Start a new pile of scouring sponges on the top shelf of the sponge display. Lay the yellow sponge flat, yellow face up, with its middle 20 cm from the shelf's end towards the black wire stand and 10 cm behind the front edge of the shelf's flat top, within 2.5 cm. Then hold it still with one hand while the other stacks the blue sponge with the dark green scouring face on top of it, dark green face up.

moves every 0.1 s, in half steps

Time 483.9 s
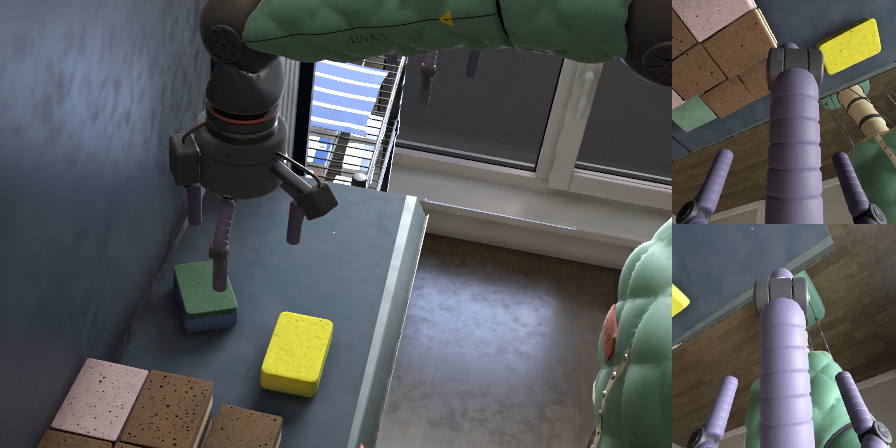C538 R544667534500600500519500598102e622568544 L490668447500600500519500598102e569581415

R502498499 L502496499
R498498492 L504496498
R492496481 L506496494
R481496460 L510498488
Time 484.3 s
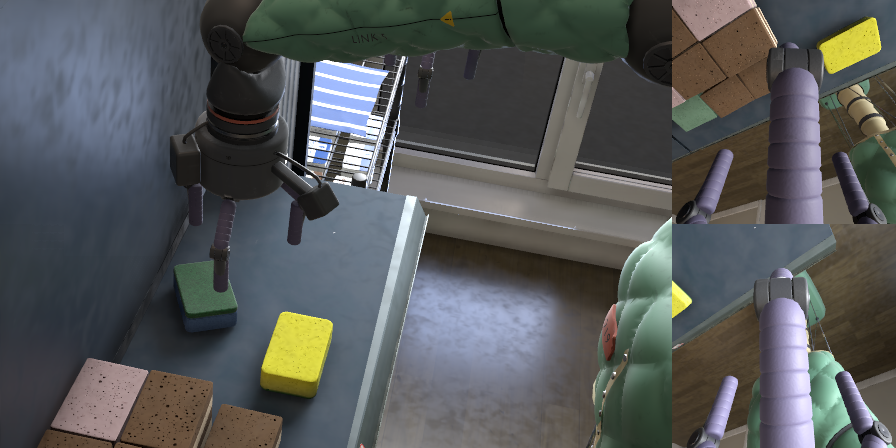C538 R543667532500600500519500598102e621568544 L491668447500600500519500598102e569581415

R468496436 L512498480
R457498416 L515498474
R453498407 L518498470
R452506406 L518496470
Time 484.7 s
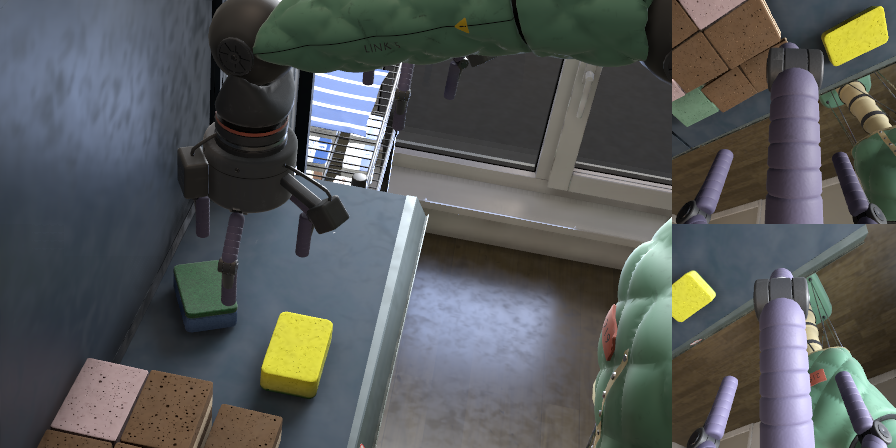C538 R534667518501600500519500598102e613569539 L493668442500600500519500598102e571580413

R451516404 L516496471
R453538407 L517496473
R453560412 L515496474
R454578414 L516498475
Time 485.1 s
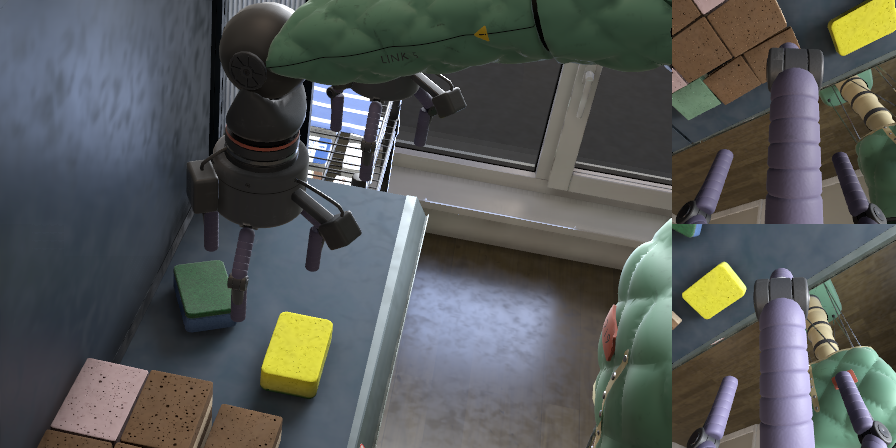C538 R526674502501600500519499598102e600574530 L495668437500600500519500598102e574578410

R455584415 L516496475
R457588414 L516496478
R457590416 L514496484
R457590416 L509496491
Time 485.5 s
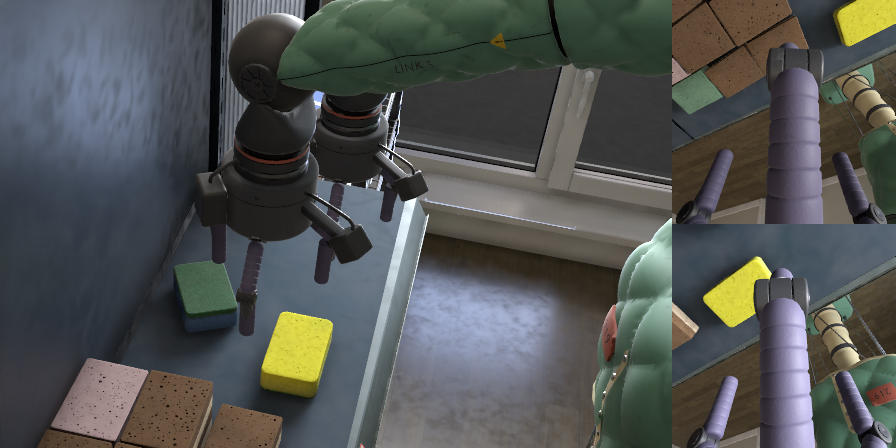C538 R518690486501600501519499598102e586584519 L498668433500600500519500598102e576577407

R456588417
R459592424 L504498500
R466594437
R476588456
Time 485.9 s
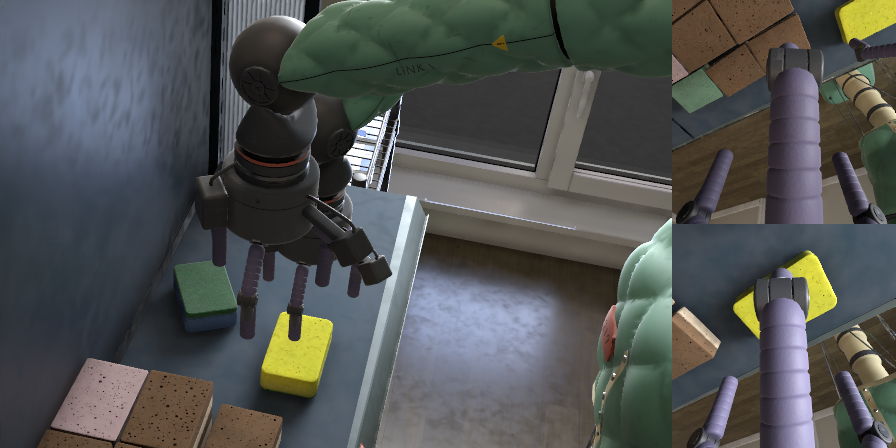C538 R509709471501600501519499598102e574598507 L498668432500600500519500598102e577576407

R488572477
R496548493
R501524502
R502508504
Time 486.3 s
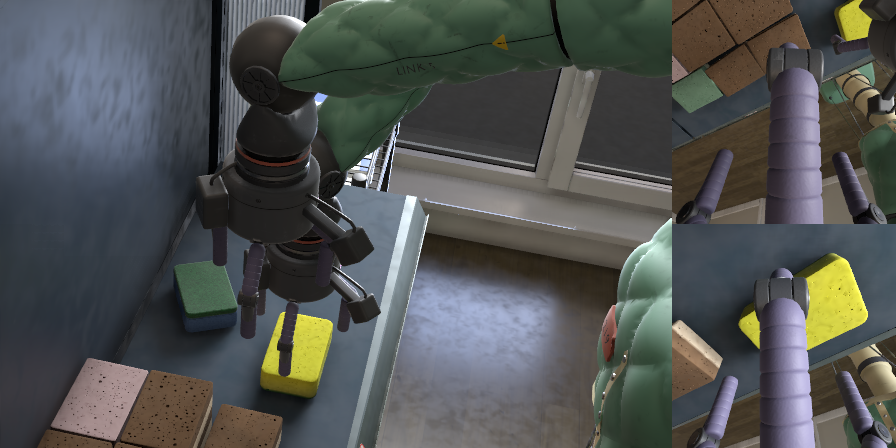C538 R508718469501600500519500598102e570605504 L498668432500600500519500598102e577576407

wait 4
R504496503
hold
hold
R506494503 L505494504
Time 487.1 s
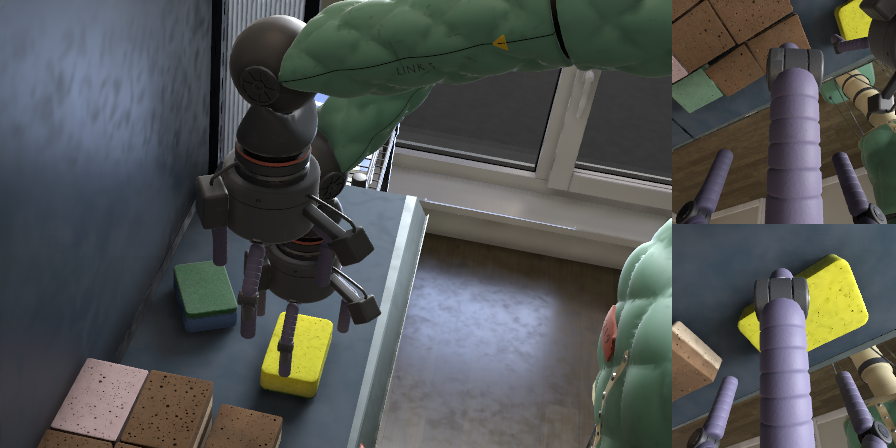C538 R508718469500600500519500598102e570606504 L498668432500600500519500598102e577576407

L506492503
R506494503
hold
L504496503
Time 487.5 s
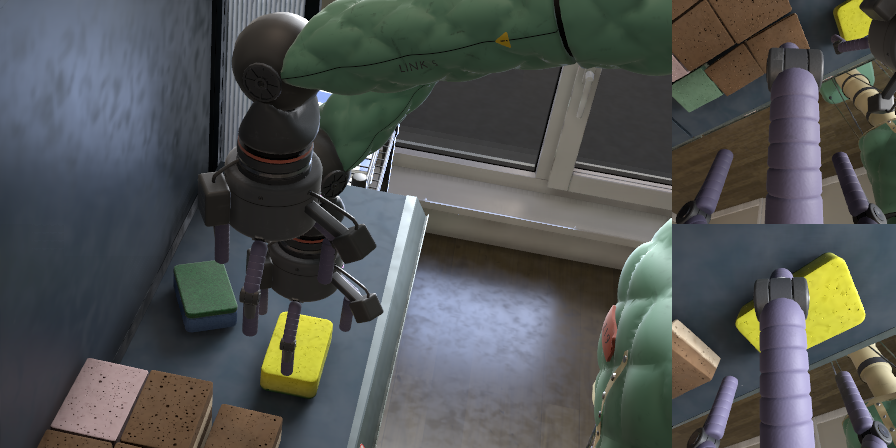C538 R508718469500600500519500598102e570605505 L498668433500600500519500598102e577576407

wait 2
R502502504
R502512504
R501530502
R501548502500500500478
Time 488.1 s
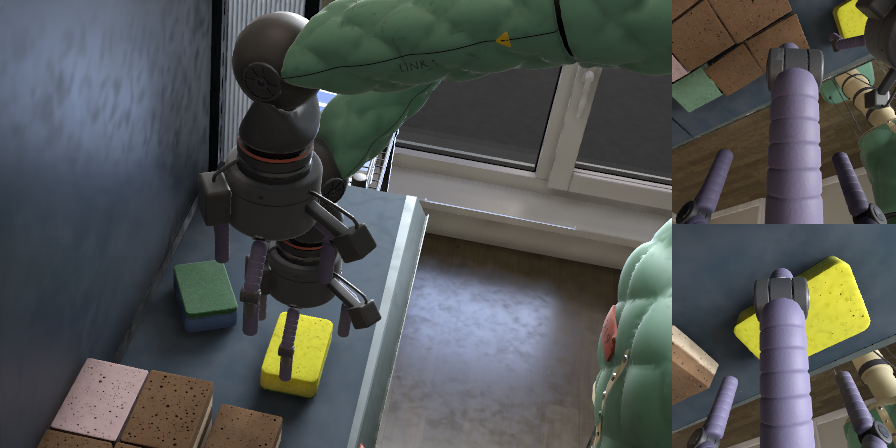C538 R508721469500600500519500598102e569607504 L498668433500600500519500598102e577576407

R501552502
R502542504
R503524501
hold
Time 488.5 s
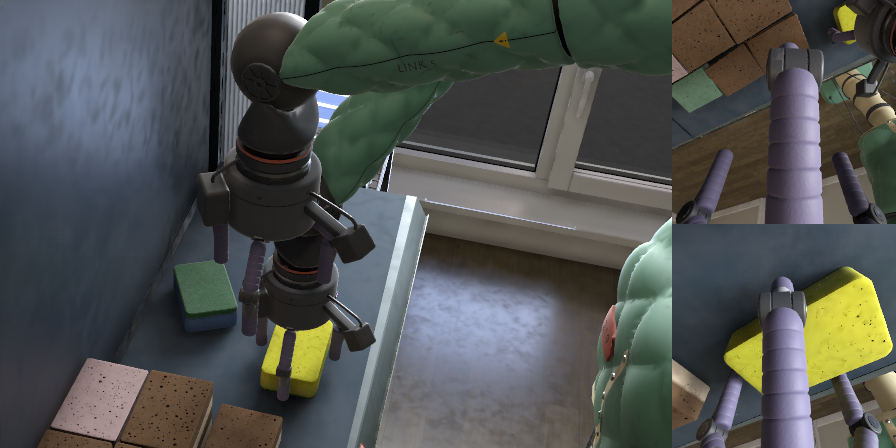C538 R508729469501600500519500598082e567612504 L498668433500600500519500598102e577576407

hold
R504496503501500502490
hold
hold
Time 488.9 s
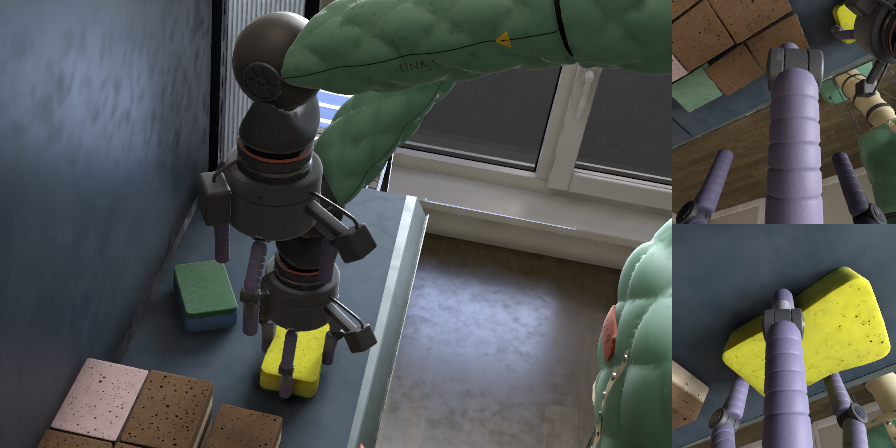C538 R508729469500600501519499598072e567612504 L498668433500600500519500598102e577576407

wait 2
R503492501
R503484501
R501466502
R501448502498500501500
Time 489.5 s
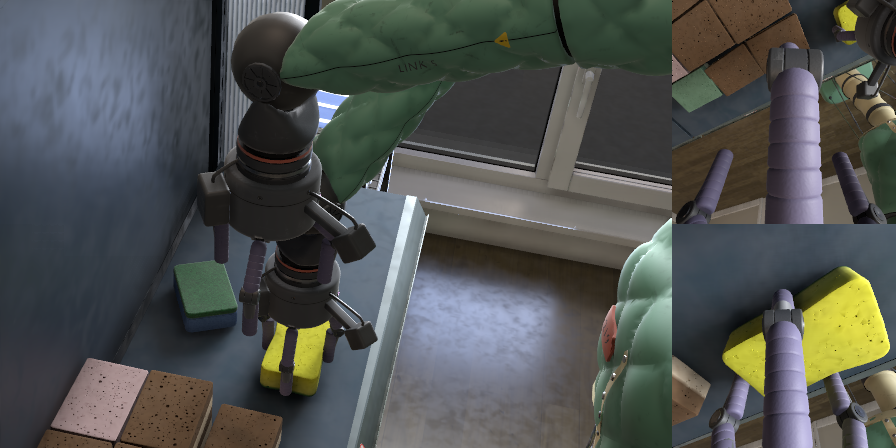C538 R508727469500600501519499598071e567611504 L498668433500600500519500598102e577576407

R501444502
R504454503
R505472502
R504486503
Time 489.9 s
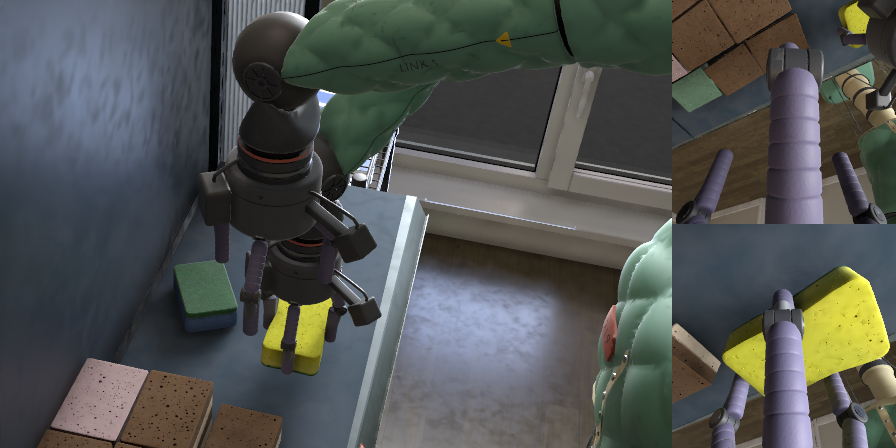C538 R508719469499600500519500598071e570606505 L498668433500600500519500598102e577576407

hold
hold
hold
R504496503500498500500
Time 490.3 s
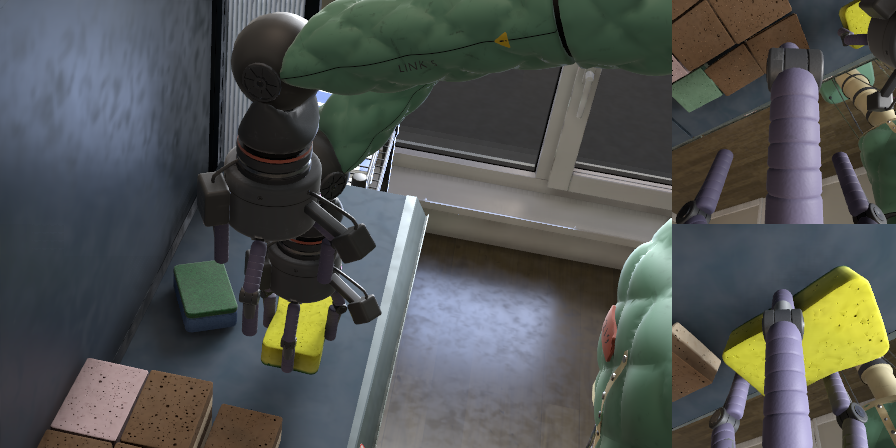C538 R508719469500600500519500598071e570605505 L498668433500600500519500598102e577576407

R504496507500494500500 L510496502497504504500
R506496515500488500500 L516498500495508507500
R508496528500478500500 L529498498490516515500
R511496537500468500500 L540500499486520521500
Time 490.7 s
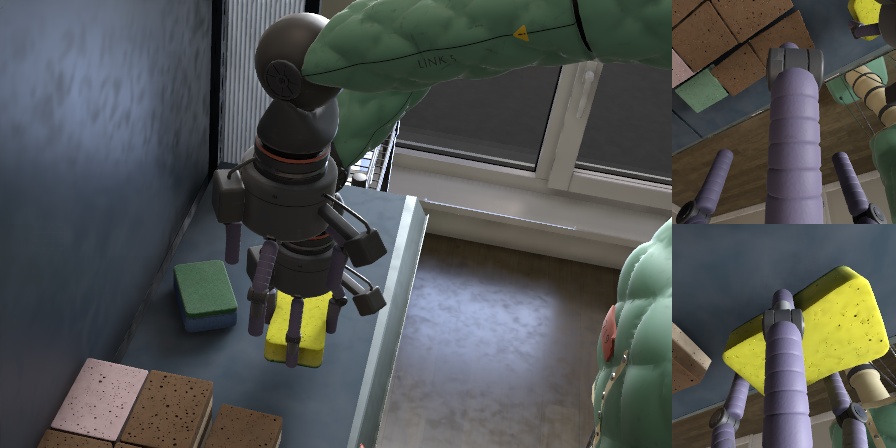C538 R508718472500600500509500600071e570605506 L501668432494600496525505597102e580574406

R513496545500460500500 L551508511483526527500
R514496547500456500500 L559520525481528528500
R511496551500456500500 L562530539481530528500
R511498551500456500500 L562538548481528528500
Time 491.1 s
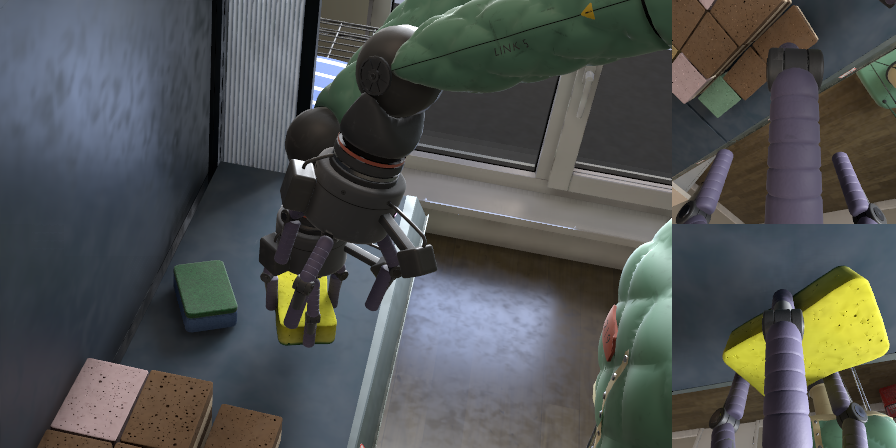C538 R510718481500600500482500598071e571603512 L511673437475596487539522589102e590569406

R511498551500456500500 L561540554481530528500
R510498549500456500500 L563540555481530528500
R512496548500456500500 L563540555483530527500
R513496550500456500500 L563540555483530527500
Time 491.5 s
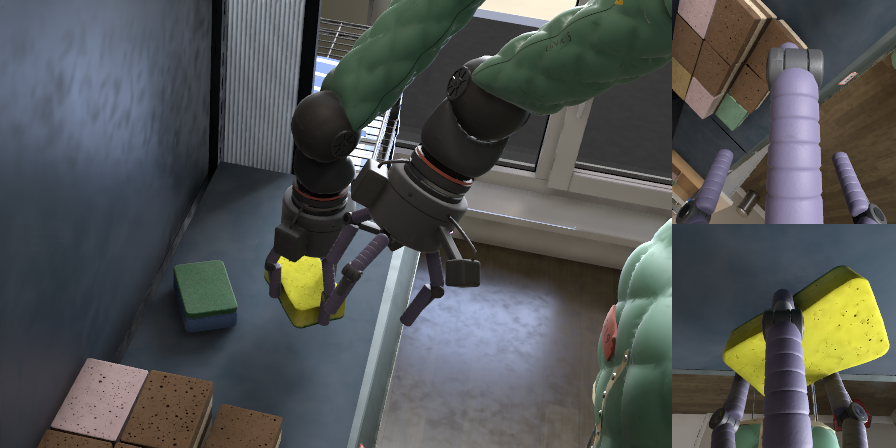C538 R512719489500600500458500591071e572601518 L521680445458589483549538579102e595568410

R511496551501456502500 L563540555481530528500
R511498551502456499500 L561540556482528530500
R512496548502456499500 L557540556482528530500
R512496548500456500500 L549538558484530529500
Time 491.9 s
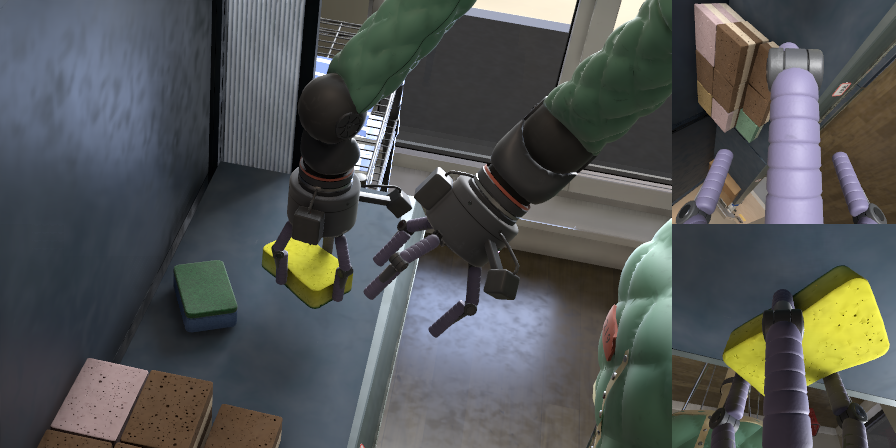C538 R513718499500600500432500573071e574599524 L532689457438576482553558561102e594571419

R512498548500454500500 L537540560483530527500
R512498548500456500500 L526540561483530527500
R512496548500456500500 L516540564481530528500e463554601
R510496549500456500500 L514540565481530528500e465560605
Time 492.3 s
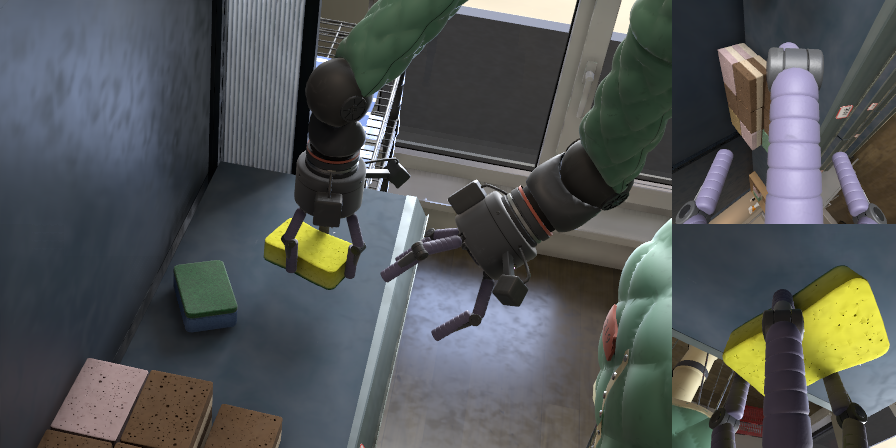C538 R515718506500600500416500554071e576598529 L536695466424564486552572546102e590579435

R512500548500456500500 L513538566482530530500
R511506546502456499500 L514538565482530530500
R510514540503462501500 L514538565482530530500
R508524532501468502500 L513540563481530528500
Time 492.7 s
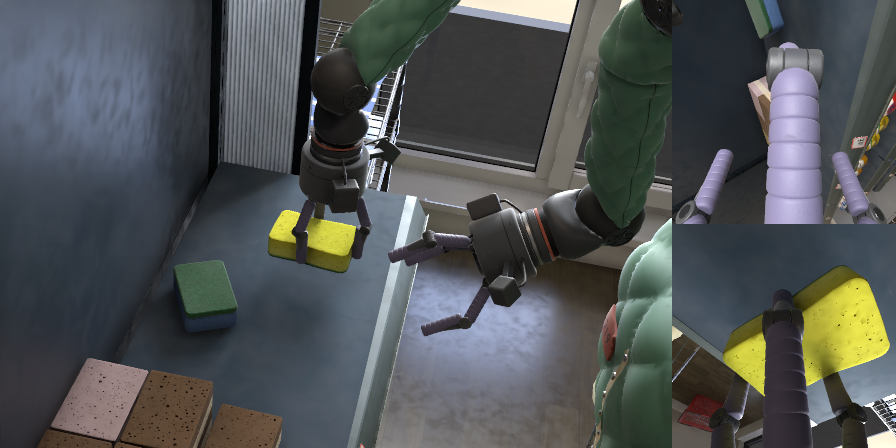C538 R517720516500600500404500526071e577598534 L539704480411545496543587525102e586592454

R509534520500480500500 L513540563483530527500
R505536509500490500500 L513538559483528527500
R503530501 L513530550487524523500
R502522499 L510522536489518517500
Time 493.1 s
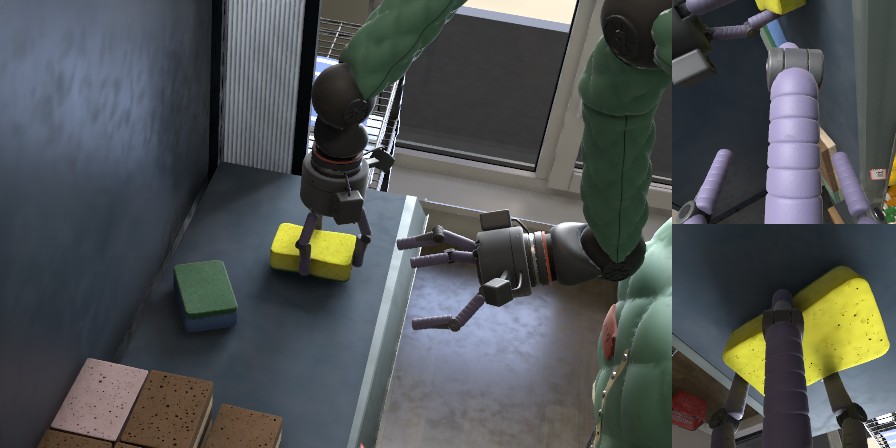C538 R517727518500600500402500520071e575602536 L540711491405531507532594509102e584607468

R502512499 L506510520494510510500
L504504507
hold
L502498499500502500500
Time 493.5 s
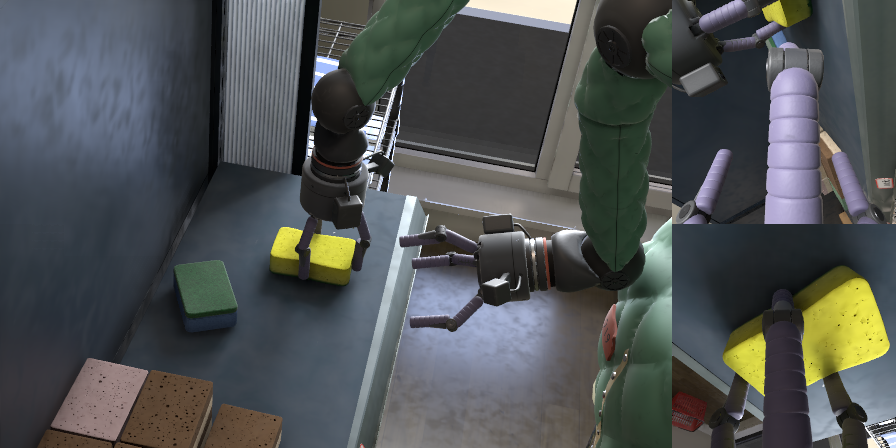C538 R517728518500600500402500520071e574603536 L541712493405528509529596506102e584611470

hold
hold
L503496496
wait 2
R503496496 L503498496
R501498493 L501498493
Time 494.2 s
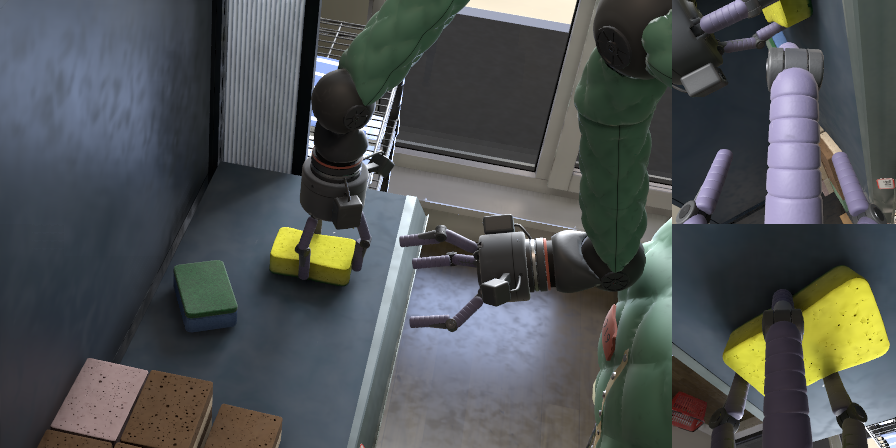C538 R517728518500600500402500520071e574603536 L541712493405528510529596506102e584611470

R501498493500498500500
hold
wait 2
R504496498500500500520
hold
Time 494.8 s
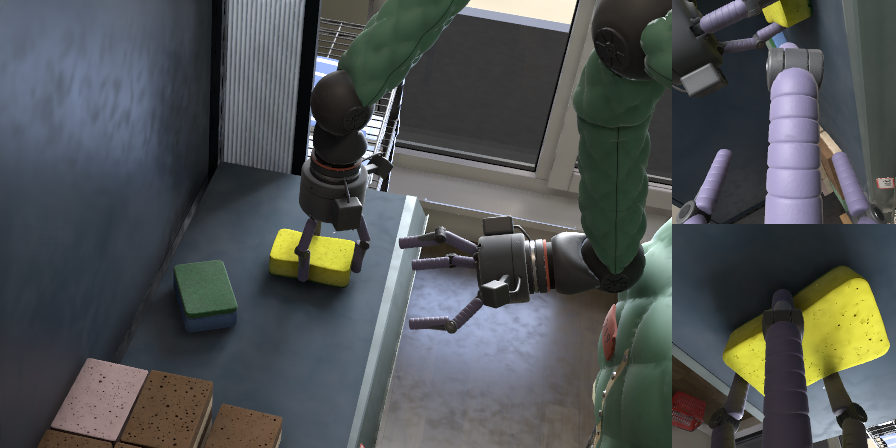C538 R517729518500600500402500519071e574603536 L541712492405528510529596506102e583611470

hold
hold
hold
hold
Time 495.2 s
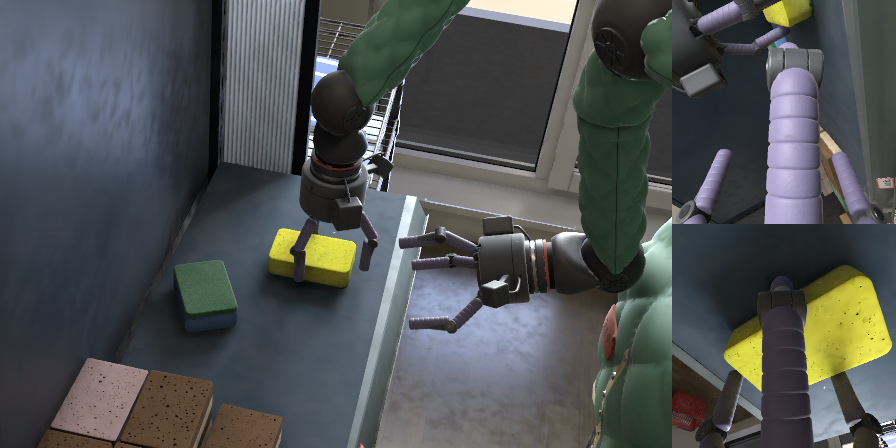C538 R517728517500600500402500519091e574603536 L541712492405528510529596506102e583611470

R502496499
R502486499 L500498504
R501472497500500500510 L498502510499502503500
R494452494 L494506523497506506500
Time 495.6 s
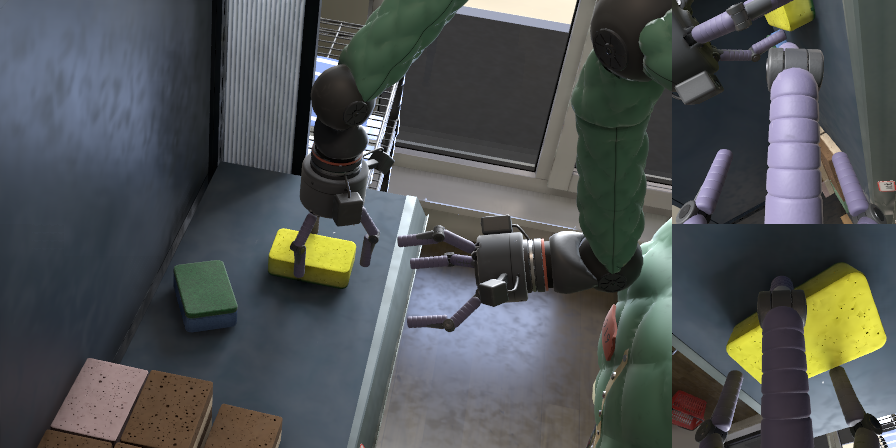C538 R517727518500600500402500519091e575602536 L540713493405528510529596506102e583611470

R483440489 L491510534495508507500
R456446476500502500500 L489512542494508510500
R428462463 L488514545494508510500
R408482451500504500500 L488514545494510510500
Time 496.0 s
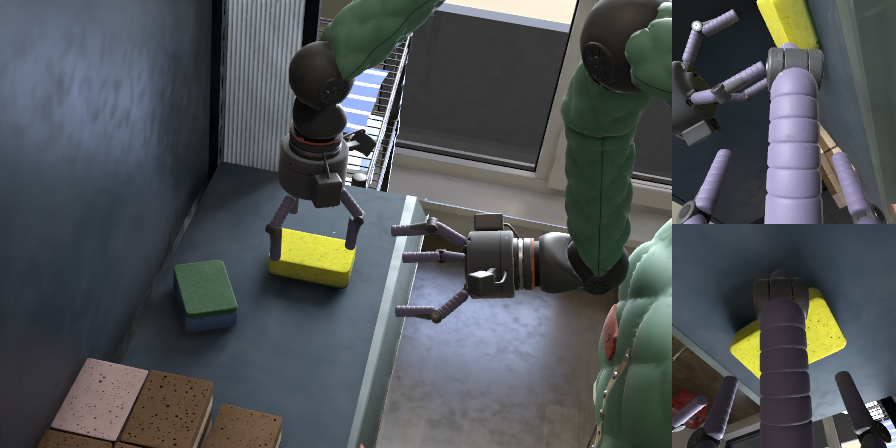C538 R508717513500600500402500520101e574600533 L538716502404522514523597500102e582617474

R397492446 L486514546495510507500
R393496444500504500500 L486514546497508506500
R393496444 L488514545497506504500
R406498451 L491512539
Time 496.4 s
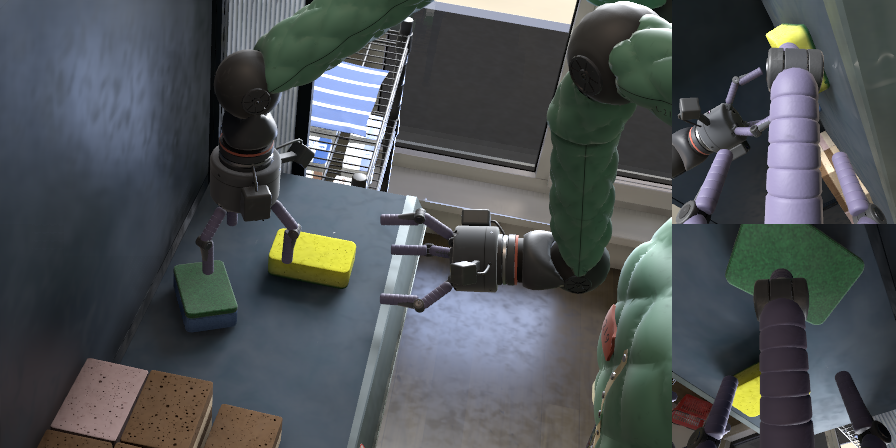C538 R488717503501600500402501522101e564613523 L535719510404519518519598497102e582623478

R424498459501502502500 L492508532
R452498474 L495504521
R476496485 L499500512
R492496493
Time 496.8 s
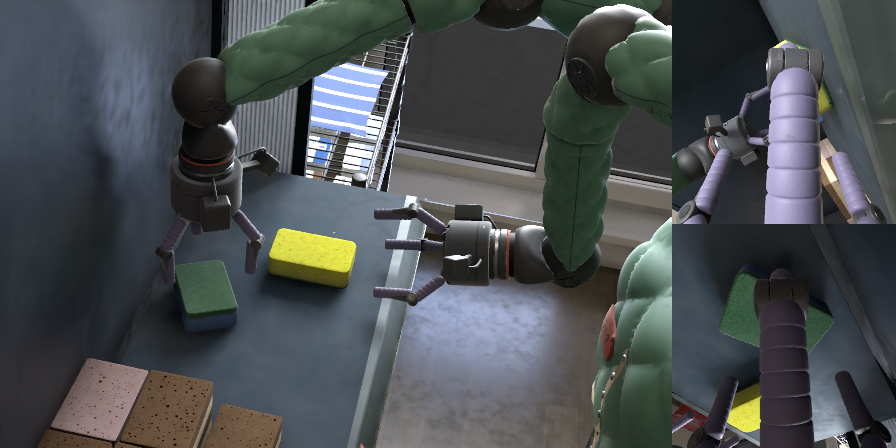C538 R479717499501600500403501523101e559624516 L533720514404519518519598496102e582625480

hold
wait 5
L502498499
hold
hold
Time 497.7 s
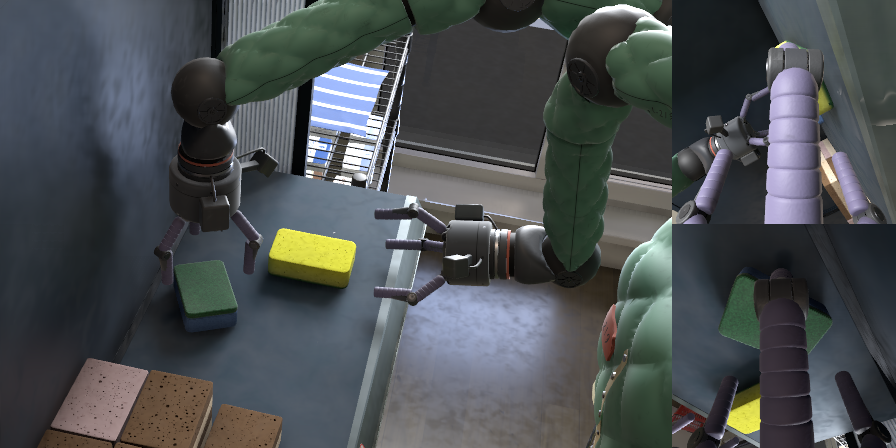C538 R478717499500600500403500523101e559625515 L533720514404519518519598496102e582625480

hold
L494500501
R504498498 L481502503
R504506498 L462506509
R502516499 L448506509500500500484
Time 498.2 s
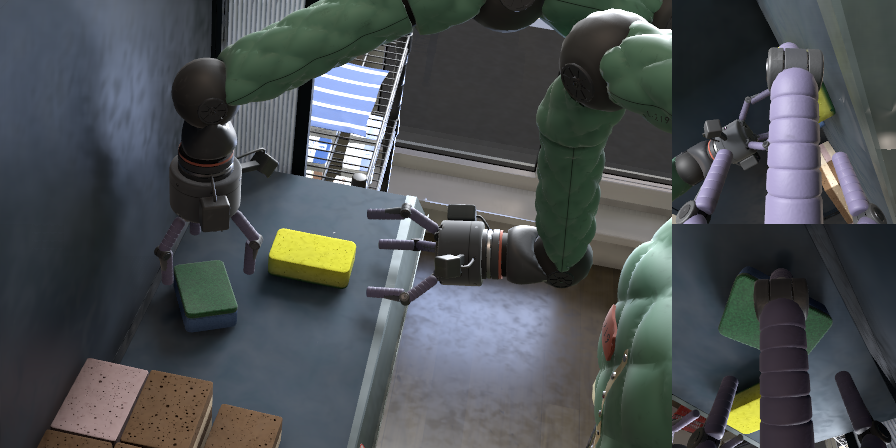C538 R479718499500600500403500523101e559625515 L530721515404519518519598496102e580626479

R503536501 L451504510
R503550501500500500478 L463502506500500500470
R504550500 L481498503
R504536498 L493496499
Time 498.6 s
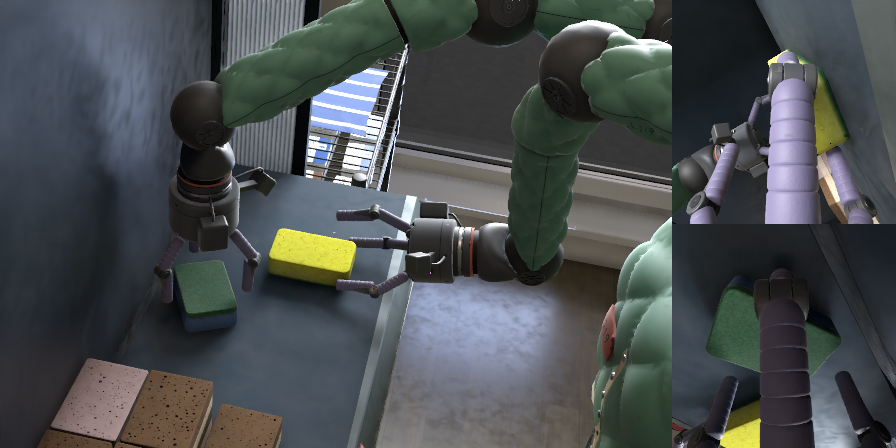C538 R478726499501600500403501523101e558630515 L522722517404519518519598496082e576628477

R504520498
hold
hold
R504498500501500502490
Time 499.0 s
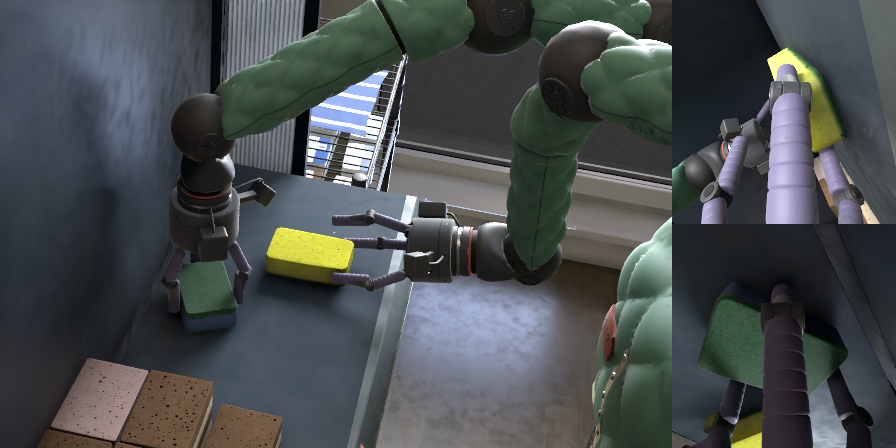C538 R478729499500600500403500523079e557632515 L522722517404519518519598496072e575628477

hold
hold
R504498498
R502496499
R502488499 L504500498
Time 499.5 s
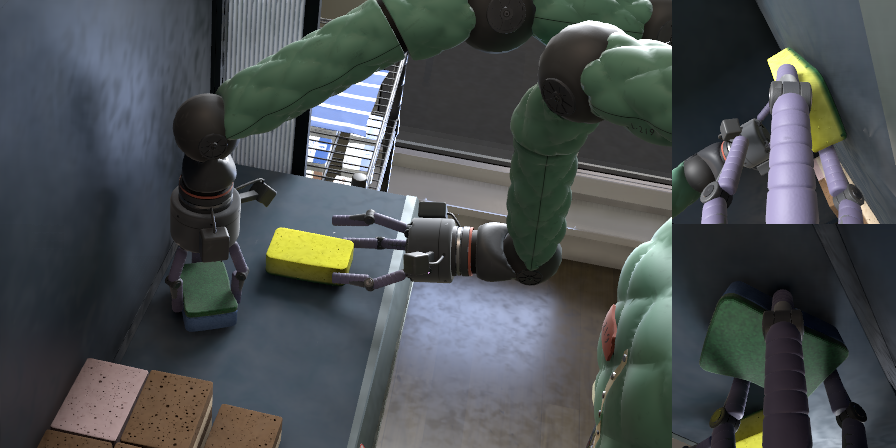C538 R478729499500600500403500523071e557631515 L522722517404519518519598496072e575628477

R502478499 L506500499
R502458499 L506502499
R504444498 L506500499
R504446498
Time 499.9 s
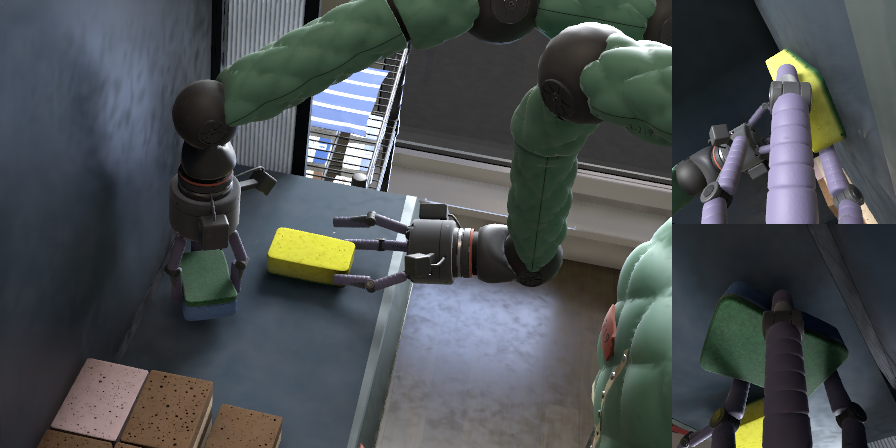C538 R478723499499600500403499523070e558627515 L522723517404519518519598496072e576628477

R504460498
R504478498
hold
hold
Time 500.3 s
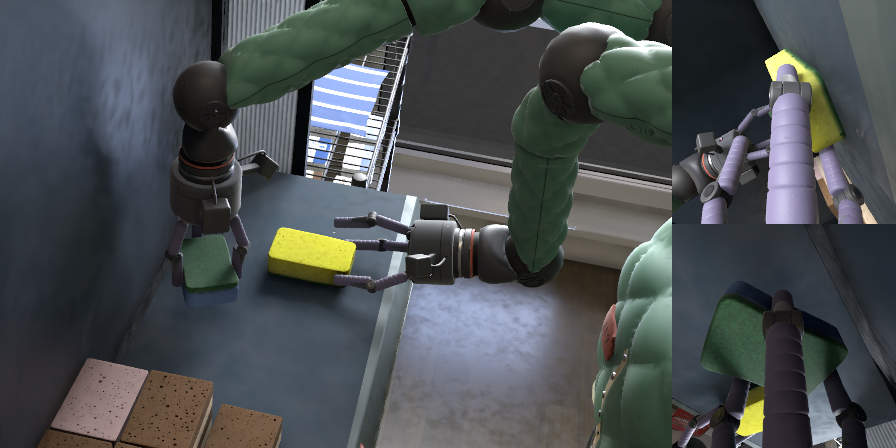C538 R478718499500600500403500523070e559625515 L523723517404519518519598496072e576629477

hold
R506496503500494500500
R511496508500488500500
R520496516500476500500
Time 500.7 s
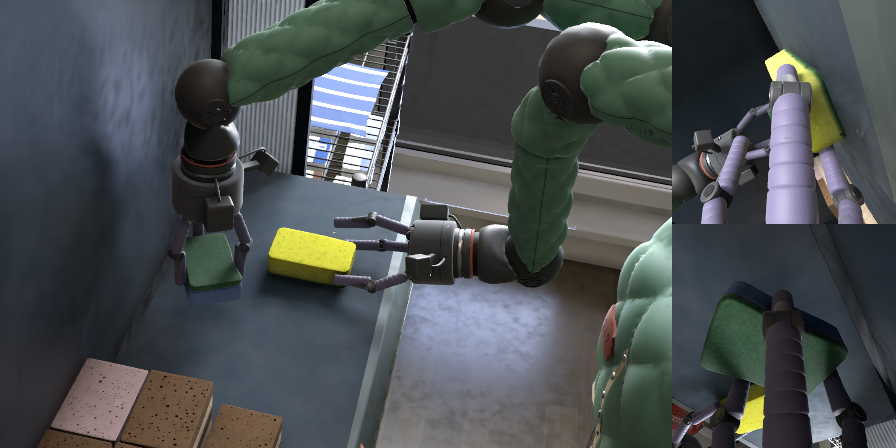C538 R479718500500600500402500518070e559624516 L523723517404519518519598496072e576629477

R528496523500468500500
R534496529500460500500
R537496530500456500500
R538498532499456498500
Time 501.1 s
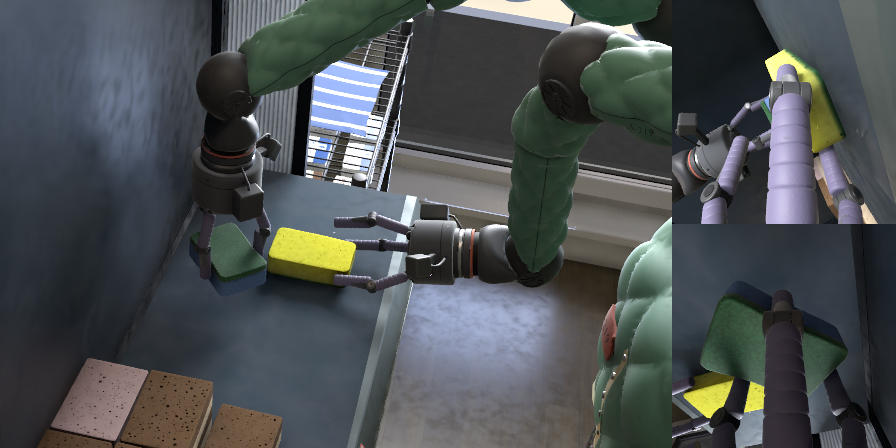C538 R484718505500600500400500496070e562618521 L523723517404519518519598496072e576629477

R537496530500456500500
R537496530500456500500
R537496530500456500500
R537498530502456499500
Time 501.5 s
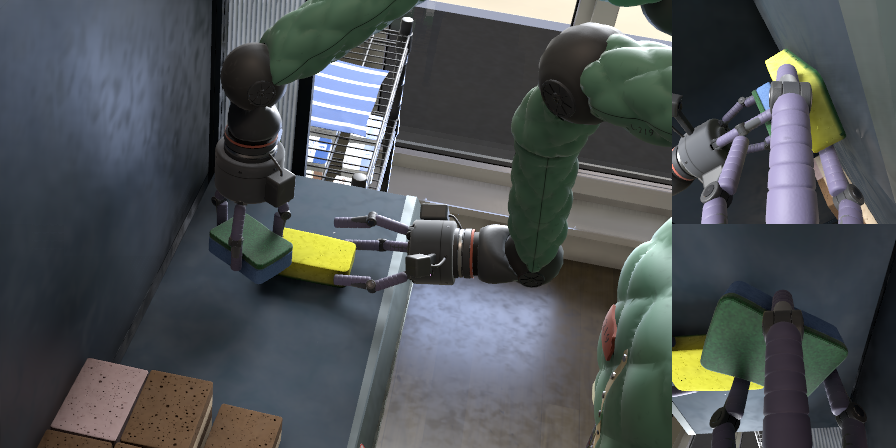C538 R491718511500600500406500465070e565612526 L523723517404519518519598496072e576629477

R537498530502456499500
R537502530500456500500
R538502532500456500500
R542502527500458500500
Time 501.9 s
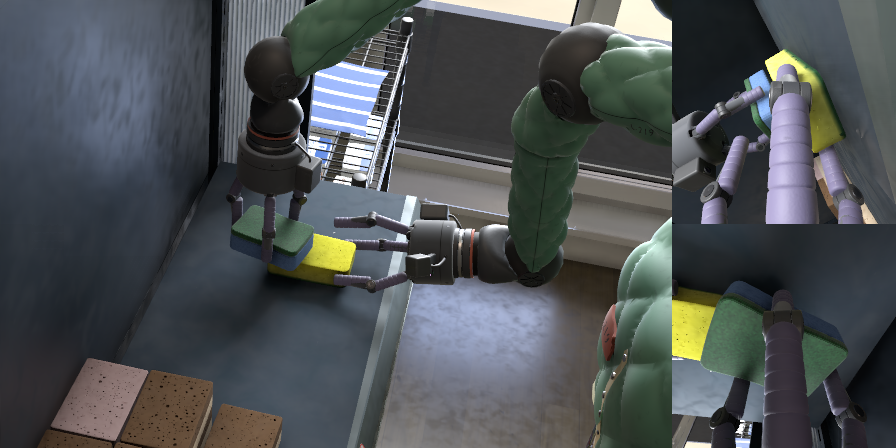C538 R497719517500600500418500443070e569608531 L523723517404519518519598496072e576629477

R548500522502460499500
R552500513500470500500
R554500503500482500500
R546500496500492500500
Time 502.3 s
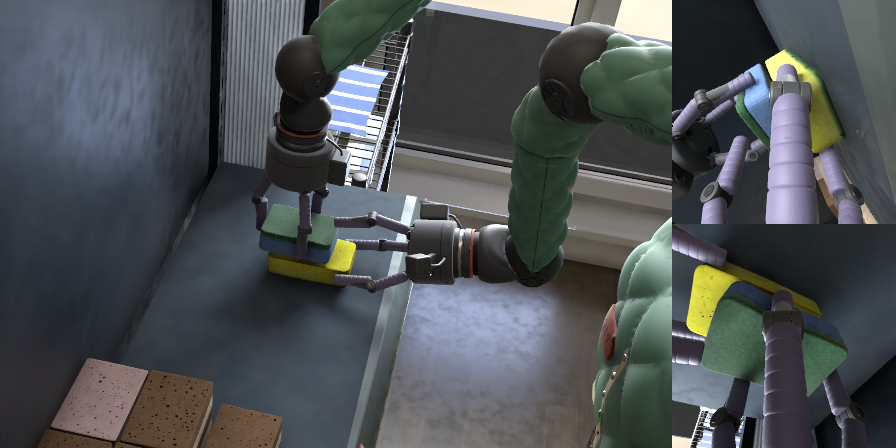C538 R505719520499600500431499428070e573603535 L523723517404519518519598496072e576629477

R535500493
R521498493 L501498497
hold
R505500497
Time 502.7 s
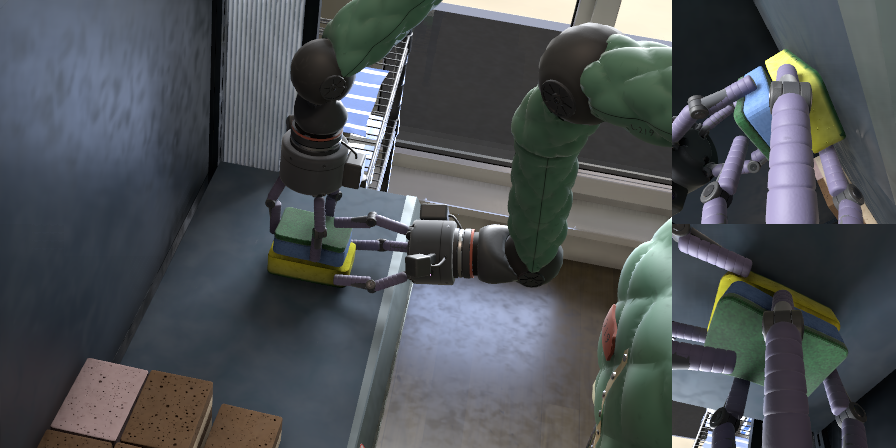C538 R510720519499600500432499427070e575601536 L523723517404519518519598496072e575629477

R504504498
hold
R501500497
hold
hold
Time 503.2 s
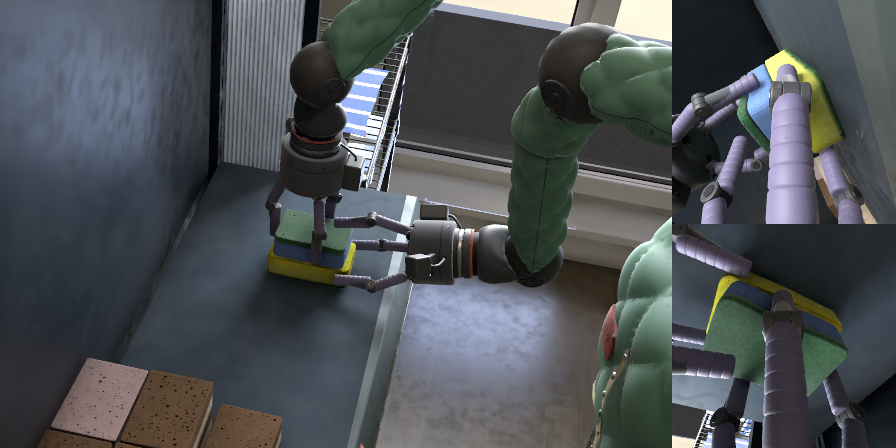C538 R510721519500600500432500427070e574602536 L523723517404519518519598496072e575629477

hold
R504496498500498500521
hold
hold
R501498497
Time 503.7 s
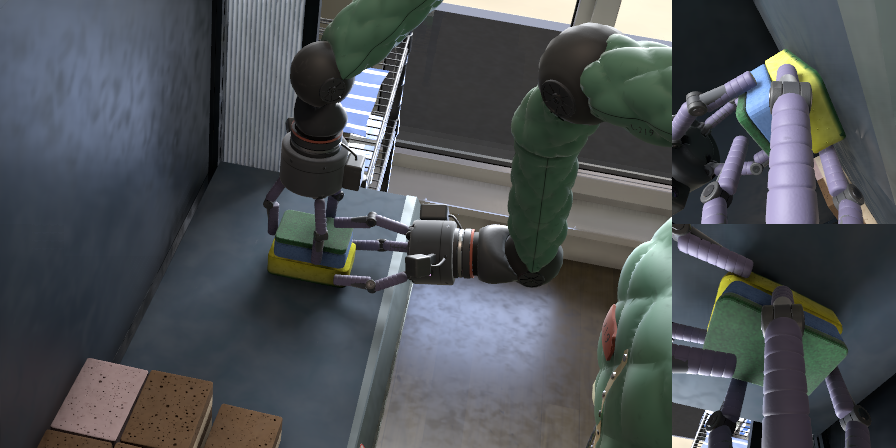C538 R510721520500600500432500426084e574602536 L523723517404519518519598496072e575629477

hold
hold
R503492496
R504484498
